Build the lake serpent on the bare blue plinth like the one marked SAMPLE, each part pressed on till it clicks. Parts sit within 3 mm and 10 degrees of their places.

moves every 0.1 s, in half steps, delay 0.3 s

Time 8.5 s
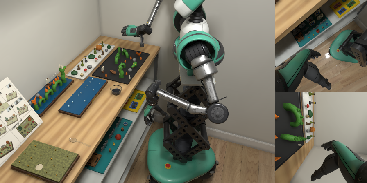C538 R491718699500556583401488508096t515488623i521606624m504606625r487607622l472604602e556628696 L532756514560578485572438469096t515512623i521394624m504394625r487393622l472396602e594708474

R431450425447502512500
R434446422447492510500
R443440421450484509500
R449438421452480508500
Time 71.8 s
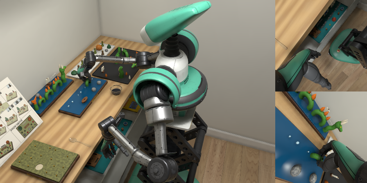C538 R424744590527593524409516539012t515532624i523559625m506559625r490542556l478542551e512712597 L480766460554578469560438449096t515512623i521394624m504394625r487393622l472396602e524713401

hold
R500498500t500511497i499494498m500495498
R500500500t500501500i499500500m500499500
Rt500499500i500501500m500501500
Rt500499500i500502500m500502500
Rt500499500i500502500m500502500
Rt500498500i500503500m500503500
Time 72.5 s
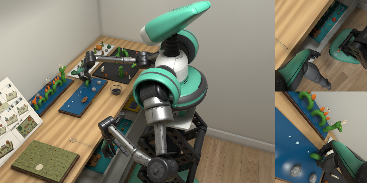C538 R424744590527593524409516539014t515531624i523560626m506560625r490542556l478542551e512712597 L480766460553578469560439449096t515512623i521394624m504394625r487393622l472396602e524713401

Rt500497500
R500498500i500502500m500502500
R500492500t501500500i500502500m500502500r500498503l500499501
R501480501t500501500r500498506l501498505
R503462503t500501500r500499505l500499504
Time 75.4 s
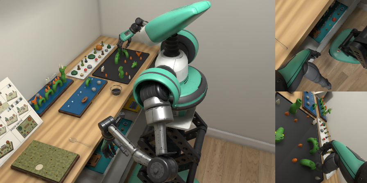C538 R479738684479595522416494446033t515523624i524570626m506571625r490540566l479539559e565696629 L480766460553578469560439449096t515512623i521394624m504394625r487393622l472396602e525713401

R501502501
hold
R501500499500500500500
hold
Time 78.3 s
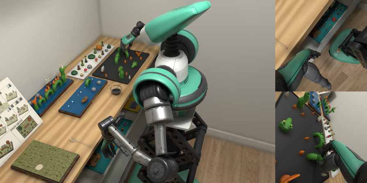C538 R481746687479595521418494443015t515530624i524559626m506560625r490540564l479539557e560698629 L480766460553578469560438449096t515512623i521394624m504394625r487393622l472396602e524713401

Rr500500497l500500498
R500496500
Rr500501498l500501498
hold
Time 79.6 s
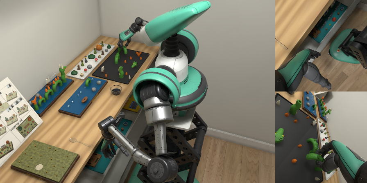C538 R477734681480595522415494448014t514530624i524559626m506560625r490542556l478542551e565696629 L480766460554578468560438449096t515512623i521394624m504394625r487393622l472396602e524713401

R447478403497524503500
R446486401499524501500
R444494400497526500500
R444496400497528503500
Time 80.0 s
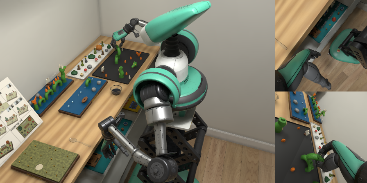C538 R467725662484596525407494464014t514530624i524559626m506560625r490542556l478542551e572691630 L480766460553578469560438449096t515512623i521394624m504394625r487393622l472396602e524713401

R444496400497526503500
R444498400499526501500
R443498401499526501500
R443496401499526501500
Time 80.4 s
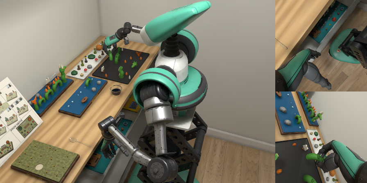C538 R455724640489596527402493483014t514530624i524559626m506560625r490542556l478542551e567694630 L480766460553578468560438449096t515512623i521394624m504394625r487393622l472396602e524713401

R444496400499528501500
R444498400499528501500
R444500400499526501500i498486494m500491496r500501500
R444502400499526501500
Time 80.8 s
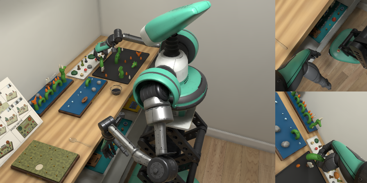C538 R442723618494596527400493503014t514530624i524559626m506560625r490542556l478542551e550705625 L480766460553578468560438449096t515512623i521394624m504394625r487393622l472396602e524713401

R444506400499526501500
R446512401500524500500
R450524408501522501500
R456534420500520503500
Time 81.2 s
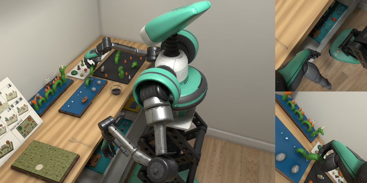C538 R432724599498596527403492521014t514530624i525558625m507560625r490542556l478542551e529712613 L480766460553578468560438449096t515512623i521394624m504394625r487393622l472396602e524713401

R467542442499516501500
R480546463500510500500
R491538483
R497524494
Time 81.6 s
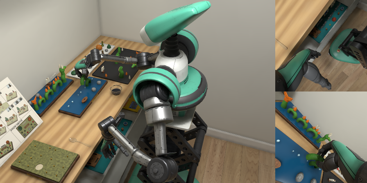C538 R420730577502596527408491539014t514530624i525558625m507560625r490543556l478542551e513713597 L480766460553578468560438449096t515512623i521394624m504394625r487393622l472396602e524713401

R501510499499500501500
hold
R500500500
hold
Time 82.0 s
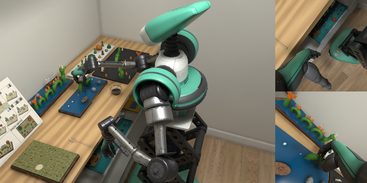C538 R418737574503596527410491542014t514530624i525558625m507560625r490543556l478542551e511715591 L480766460553578469560438449096t515512623i521394624m504394625r487393622l472396602e524713401

hold
R499504501503502500500
R499508501506506497500
R500512500506506497500
R500516500
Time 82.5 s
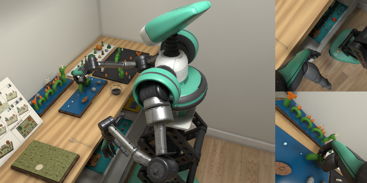C538 R418737574503596527410491542014t514530624i525558625m507560625r490543556l478542551e511715591 L480766460554578469560438449096t515512623i521394624m504394625r487393622l472396602e524713401

R501520501501502499500
R501516501t505523492i496486494
R500512500
R500510500
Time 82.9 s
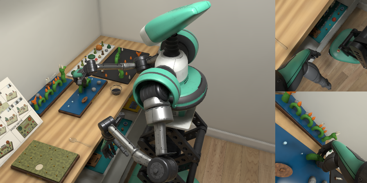C538 R418740574505595530411491545014t514530624i525558625m507560625r490543556l478542551e510716590 L480766460554578469560438449096t515512623i521394624m504394625r487393622l472396602e524713401

R500510503
R500510503
R500510503
hold
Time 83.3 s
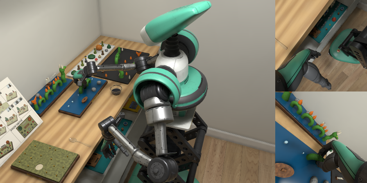C538 R418742574505595530411491545014t514530624i523558625m507560625r490543556l478542551e511716589 L480766460553578469560439449096t515512623i521394624m504394625r487393622l472396602e524713401

R500502503
R500496503
R500494503
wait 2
R500496500t503512497i499493498m499496499
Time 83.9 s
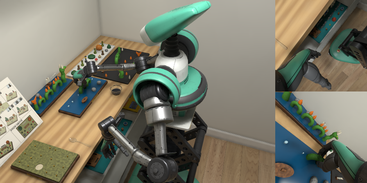C538 R418742574506595530411491545015t514530624i523558625m507560625r490543556l478542551e510716589 L480766460554578469560438449096t515512623i521394624m504394625r487393622l472396602e524713401

R500500500t499500500i500499500m500499500
Rt500499500i500501500m500501500
Rt500499500i500501500m500502500
Rt500499500i500502500m500502500
Rt500498500i500503500m500503500
Rt500496500i500504500m500503500
R500498500t500497500m500503500
R500490500t501500500i500503500r500499504l500499501
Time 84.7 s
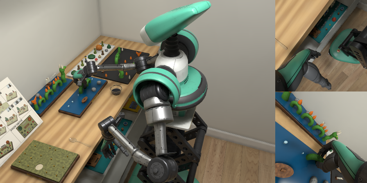C538 R418742574505595530411491545020t514527625i523561625m506563625r490543556l478542551e511716589 L480766460553578469560438449096t515512623i521394624m504394625r487393622l472396602e524713401

R501476501t501502500i500503500l501498505
R504460507m500501500r500498507l500499504
R509450517499498501500l501498504
R519452538496496501500r500499505l501499504e513488538
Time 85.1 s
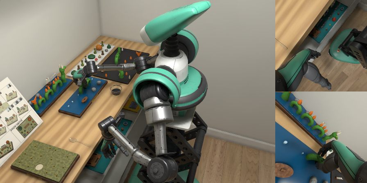C538 R418741574505595530411491545026t514524625i523565625m507566625r490542557l478542551e510716589 L480766460554578469560438449096t515512623i521394624m504394625r487393622l472396602e524713401

R531460562494494500500t500497500i500503500m500504500r500500502l501499504
R544472586493492501500t500495500i500505500m500505500r500500502l500500502
R553486600492492503500l500500501
R556492606492492503500m500502500
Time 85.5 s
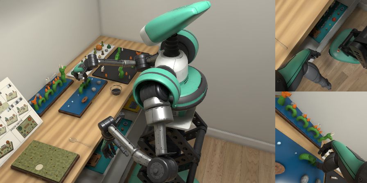C538 R420731578504596529411491544026t515526625i523567625m507567625r490540564l479539557e511714594 L480766460554578469560439449096t515512623i521394624m504394625r487393622l472396602e524713401

R554494607490490501500i500501500
R554498607490490501500e588484562
R554502607492492503500
R554504607493492501500
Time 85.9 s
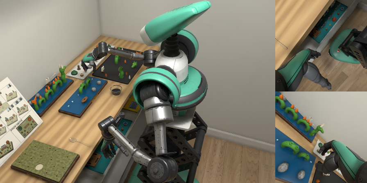C538 R430728599501597523408492539035t515521625i524572625m507572625r490540566l479539559e526714608 L480766460554578469560439449096t515512623i521394624m504394625r487393622l472396602e525713401

R554506604492490500500
R554508604490490501500
R554512607490490501500
R554514607490490501500
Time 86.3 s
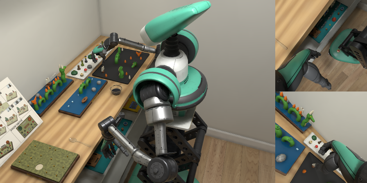C538 R441728619498598517406492533036t515521625i524572625m507572625r490540566l479539559e545711620 L480766460554578469560439449096t515512623i521394624m504394625r487393622l472396602e525713401

R553516606490492501500
R552520604492492500500
R549524596492492500500
R540526579494494500500
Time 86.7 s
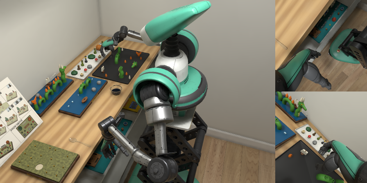C538 R454731645496600509403494525036t515521625i524572625m507572625r490540566l479539559e561704626 L480766460554578469560439449096t515512623i521394624m504394625r487393622l472396602e525713401

R530526558497496500500
R516522532497498500500
R507516513
hold
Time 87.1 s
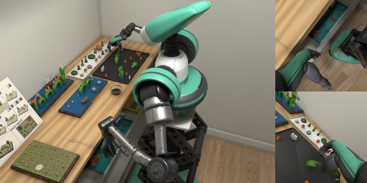C538 R464735663495600502402495520036t515521625i524572625m507572625r490540566l479539559e567700627 L480766460554578469560439449096t515512623i521394624m504394625r487393622l472396602e525713401

hold
R500506500
R501514501501498499500
R501522501
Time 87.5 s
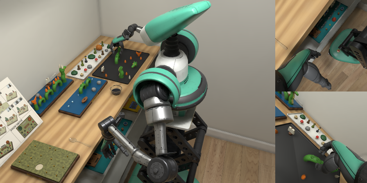C538 R467739669495600501402495519036t515521625i524572625m507572625r490540566l479539559e567701627 L480766460554578469560438449096t515512623i521394624m504394625r487393622l472396602e524713401

R499526501
R500522500
R500512500
R500506500
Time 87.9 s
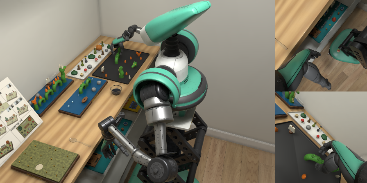C538 R467741670496600501402496518036t515521625i524572625m507572625r490540566l479539559e566702626 L480766460553578469560439449096t515512623i521394624m504394625r487393622l472396602e524713401

hold
hold
Rt500504500i500497500m500497500
Rt500506500i500495500m500495500
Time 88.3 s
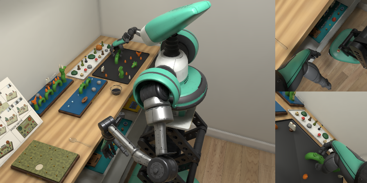C538 R467745670496600501402496518036t515521625i524572625m507572625r490540566l479539559e566703626 L480766460553578469560439449096t515512623i521394624m504394625r487393622l472396602e524713401

Rt500506500i500495500m500495500
Rt500505500i500495500m500495500
Rt500505500i500495500m500495500
Rt500505500i500495500m500495500
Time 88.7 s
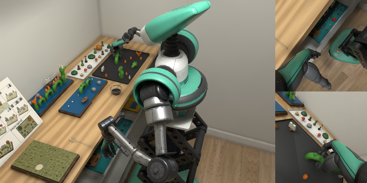C538 R467745670496600501402496518028t515526625i524568626m507568625r490540566l479539559e566703626 L480766460553578469560438449096t515512623i521394624m504394625r487393622l472396602e524713401

Rt500500499i500499500m500497500
Rt501509497i499496498m499496498r500500499l500500499
Rt502518494i499492497m499493496r500500497l501500498
Rt503524491i499489496m499490495l501500497
Rt502523492r500500497
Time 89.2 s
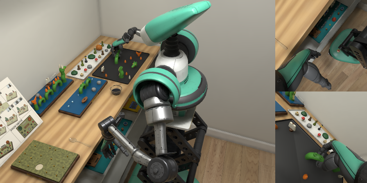C538 R467745670496600501402496518020t515528625i524564626m507564626r490540566l479539559e566703626 L480766460553578469560438449096t515512623i521394624m504394625r487393622l472396602e524713401

Rr500500497l501501497
Rr500500497
R500494500i498489497r500500497l500500498
R500490500r500501497l500500498
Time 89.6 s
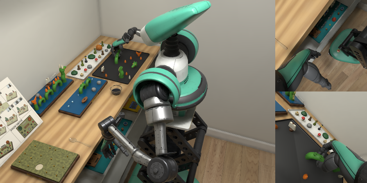C538 R467746670496600501402496518017t515531624i524563625m506563625r490540563l479539557e566703626 L480766460553578469560438449096t515512623i521394624m504394625r487393622l472396602e524713401

R500486500
R501484499
R500482500r500501498l500501499
R500484500
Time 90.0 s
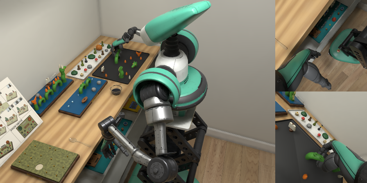C538 R467745670496600501402496518018t515531624i524563625m506563625r490540560l479539554e566703626 L480766460554578469560438449096t515512623i521394624m504394625r487393622l472396602e524713401

R500490500
Rr500501499l500501499
R500498500
hold
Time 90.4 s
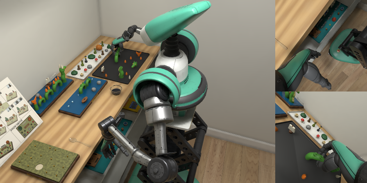C538 R467741670496600501402496518018t515531624i524563625m506563625r490541557l479540552e566702626 L480766460553578469560438449096t515512623i521394624m504394625r487393622l472396602e524713401

R500496497
R494492489
R489484475
R476472451500502500500
R466462429500504500500
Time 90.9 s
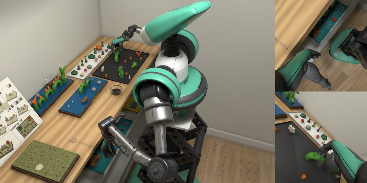C538 R467741670496600501402496518018t515531624i524563625m506563625r490542557l478541551e566702626 L480766460553578469560438449096t515512623i521394624m504394625r487393622l472396602e524713401

R458454414
R456454406499504501500
R453460400499504501500
R451468396497504500500
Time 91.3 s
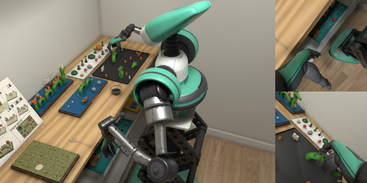C538 R462735660496600502402495520017t515531624i524563625m506563625r490542557l478541551e566701627 L480766460553578468560438449096t515512623i521394624m504394625r487393622l472396602e524713401

R448474396497504500500
R448480396499504501500
R448484393499504501500
R450484391499504501500
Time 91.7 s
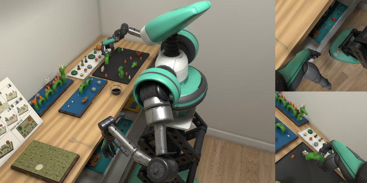C538 R452727638495600501403495523017t515531624i524563625m506563625r490542557l478541551e559704626 L480766460553578468560438449096t515512623i521394624m504394625r487393622l472396602e524713401

R448484393499504501500
R448484393499504501500
R448486393500504500500
R450490394500506500500
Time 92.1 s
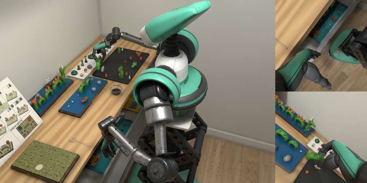C538 R440723615495600500404495526017t515531624i524563625m506563625r490542557l478541551e544709621 L480766460553578468560438449096t515512623i521394624m504394625r487393622l472396602e524713401

R448494393499506501500
R448500393499504501500
R448506393499504501500
R450512394499504501500
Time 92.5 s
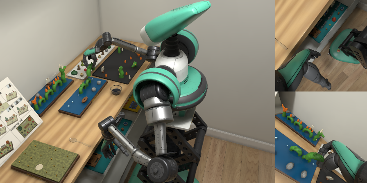C538 R429720591494600500405495530017t515531624i524563625m506563625r490542557l478541551e527711611 L480766460553578468560438449096t515512623i521394624m504394625r487393622l472396602e524713401

R454526404499504501500
R461540417
R473550442499502501500
R484552465
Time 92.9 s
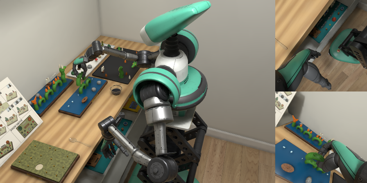C538 R417721568494600500406494533017t515531624i524563625m506563625r490542557l478541551e512712597 L480766460553578468560438449096t515512623i521394624m504394625r487393622l472396602e524713401

R493542484
R497528494
R500514500t502521493i498488496r499501499e501500504
hold
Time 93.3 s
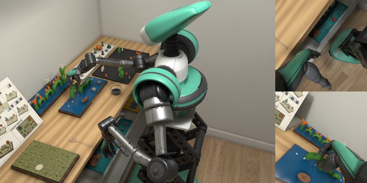C538 R411731554494600500406494535017t515531624i524563625m506563625r490542557l478541551e507713587 L480766460553578469560439449096t515512623i521394624m504394625r487393622l472396602e524713401

hold
hold
R501506499500502500500
R501512499501502499500
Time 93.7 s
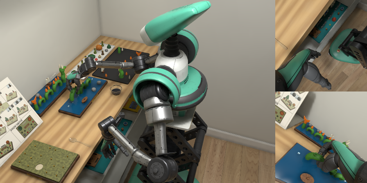C538 R410735553493600500406494535018t514530624i523563625m506563625r490543556l478541551e508714587 L480766460554578469560438449096t515512623i521394624m504394625r487393622l472396602e524713401

R501516499
R500516500
R501516501
R501514501
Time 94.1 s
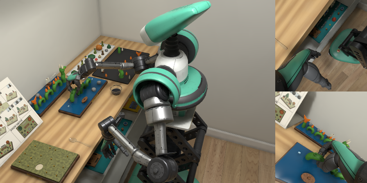C538 R411737553494600500407494535017t514530624i523563625m506563625r490543556l478541551e508714587 L480766460554578469560438449096t515512623i521394624m504394625r487393622l472396602e524713401

R500510500
R500508500
hold
R501510501
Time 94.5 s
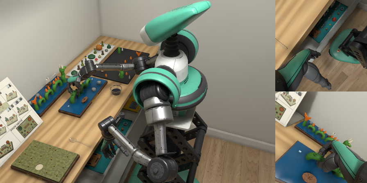C538 R411740553494600500407494535017t514531624i523563625m506563625r490543556l478541551e509715587 L480766460553578469560438449096t515512623i521394624m504394625r487393622l472396602e524713401

hold
R503506500
R501500499
R500494500
R500492500
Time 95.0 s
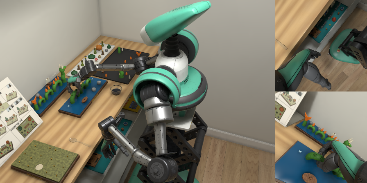C538 R410740553493600500407494535017t514531624i523563625m506563625r490543556l478541551e509716587 L480766460553578469560439449096t515512623i521394624m504394625r487393622l472396602e524713401

R503492500
hold
R500492500
hold
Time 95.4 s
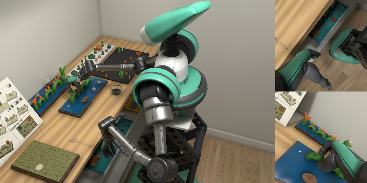C538 R410740553494600500407495535017t514530624i523563625m506563625r490543556l478541551e508715587 L480766460554578469560438449096t515512623i521394624m504394625r487393622l472396602e524713401

hold
R501496499t501516495i499491497m500493497
R501498499t500506499i500497499m500498499
Rt500499500i500501500m500501500
Rt500499500i500501500m500501500
Rt500498500i500502500m500502500
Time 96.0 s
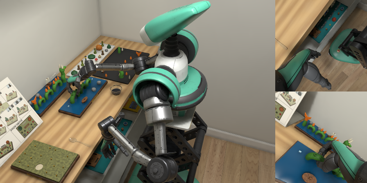C538 R410740553494600500407494535019t514530624i523563625m506563625r490543556l478541551e509715587 L480766460554578469560438449096t515512623i521394624m504394625r487393622l472396602e524713401

Rt500498500i500502500m500502500
Rt500497500i500503500m500503500
R501498501m500502500r500499502l500499502
R501492501t501498500r501497503l501497503
R501482501m500501500r500498506l501498505
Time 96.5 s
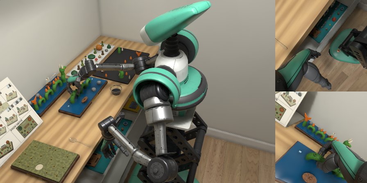C538 R410740553494600500407494535023t514528624i523566625m506566625r490543556l478541551e508715587 L480766460554578469560438449096t515512623i521394624m504394625r487393622l472396602e524713401

R503464503r500499504
R509450508l500500503
R524446524500498500500r500500502
R543452542501496499500t500498500i500502500m500502500r500500502l500500502
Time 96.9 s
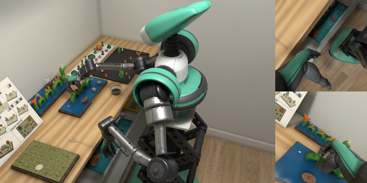C538 R411738553494600500407494535028t515525624i523568626m506568625r490540560l479539554e508715587 L480766460554578469560438449096t515512623i521394624m504394625r487393622l472396602e524713401

R560466562501496499500r500500502e543502559
R573478575501494499500r500500502l501500502e560506570
R581488580501494499500r500500502e575510572
R584494583500494497500
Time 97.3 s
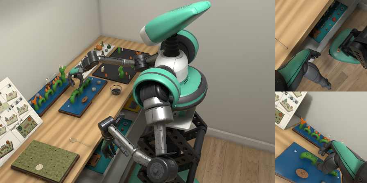C538 R416727558494600500406494534029t515525624i523569626m506569625r490540563l478539558e510714592 L480766460554578469560438449096t515512623i521394624m504394625r487393622l472396602e524713401

R584494583500494497500
R583498582501494499500
R583502582501494499500
R584506583500494497500
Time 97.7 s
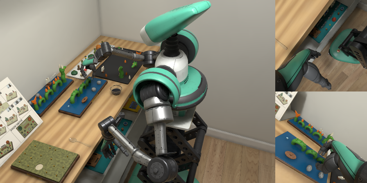C538 R430724573494600501405494531032t515523624i523570626m506570625r490540565l479539559e525715607 L480766460554578469560438449096t515512623i521394624m504394625r487393622l472396602e524713401

R584508583500494497500
R581512580501494499500
R575514574501494499500
R570514569500494497500
